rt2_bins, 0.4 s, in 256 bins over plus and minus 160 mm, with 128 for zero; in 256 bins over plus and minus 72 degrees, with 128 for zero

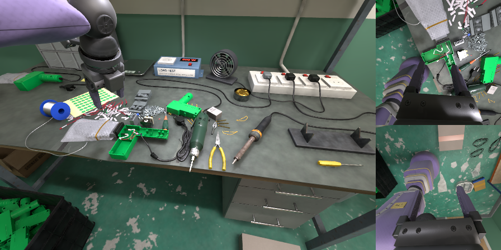R 262 -233 250, 0 0 -100, 0 -100 0, 68. L 460 249 172, 15 28 -95, 87 -49 -1, 50. Camera 162 12 376, 74 11 -67, 14 -99 0

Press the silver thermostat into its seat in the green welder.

0 128 128 128 128 128 128 0 170 109 98 137 122 59 67
